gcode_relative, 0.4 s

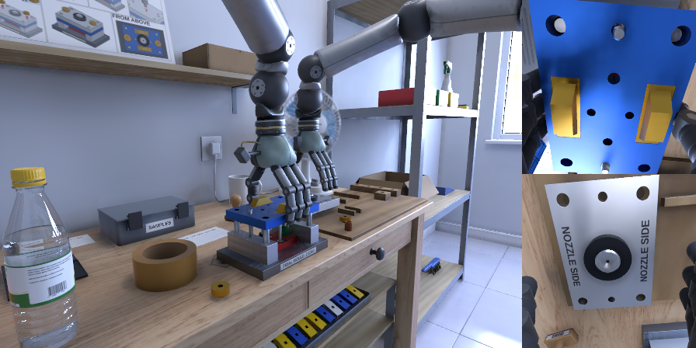R 620 -215 861, 0 0 -100, -100 4 0, 126, tips 0 -76 145, 23 74 146, 0 74 147, -23 74 146. L 510 56 857, -2 -2 -100, 100 -1 -2, 103, tips 0 62 145, 23 -59 147, 0 -59 147, -23 -59 147. Base. Camera 116 492 1017, 69 -70 -15, -71 -70 -2

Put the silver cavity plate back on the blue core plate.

T2 G91 G1 X0.1 Y0.2 Z-9.9 A0.0 B0.0 C0.0 S88.8
